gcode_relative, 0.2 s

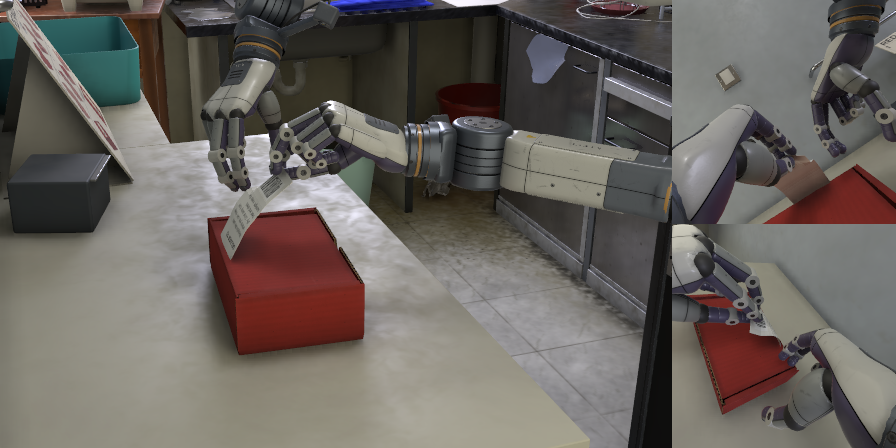R 523 -72 899, -14 21 -97, 77 64 3, 64, tips 15 7 124, 24 86 126, 6 86 125, -10 40 66, -21 39 60. L 510 20 933, 82 -18 -54, -53 12 -84, 0, tips 14 -41 124, 22 -54 127, 4 -55 125, -10 -40 66, -22 -39 59. Base. Camera 733 1047 1311, -24 -89 -39, -96 27 0

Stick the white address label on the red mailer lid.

T1 G91 G1 X10.3 Y2.0 Z-4.5 A-8.0 B-3.7 C8.6 S63.4
T2 G91 G1 X-5.5 Y0.0 Z-14.1 A0.0 B0.0 C0.0 S0.3
